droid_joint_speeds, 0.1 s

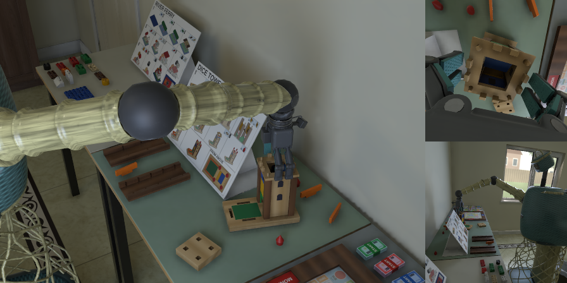R joints 120 41 42 85 -64 -67 -137, 845 -354 185, 0 0 -100, -23 -97 0, 111. Torso joints 610. Base. Camera 216 -1400 1140, 31 75 -58, 92 -39 -2

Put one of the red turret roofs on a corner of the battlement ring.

[0.11, 0.01, 0.00, -0.01, 0.06, -0.10, -0.03, 0.00, -0.001, 0.000, 0.000, 0.00]
